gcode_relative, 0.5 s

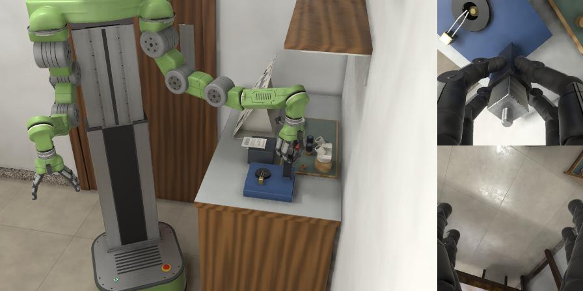R 372 -268 124, 0 0 -100, 0 100 0, 126, tips 18 -74 147, 18 74 147, -18 74 147, -18 -74 147. L 486 588 156, 0 -3 -100, -28 96 -3, 7, tips 19 11 144, 18 -11 144, -18 -11 144, -18 12 144. Base. Camera 1807 -93 1155, -80 24 -54, 30 95 -1

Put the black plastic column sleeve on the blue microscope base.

T1 G91 G1 X0.0 Y0.4 Z-0.2
T2 G91 G1 X0.3 Y0.3 Z-9.4 A0.0 B0.0 C0.0 S0.0
T2 M100 (thumb) 1.7 21.0 11.0
T2 M100 (index) -2.0 -33.1 23.0
T2 M100 (middle) -2.0 -32.1 21.0
T2 M100 (ring) -2.0 32.9 21.9
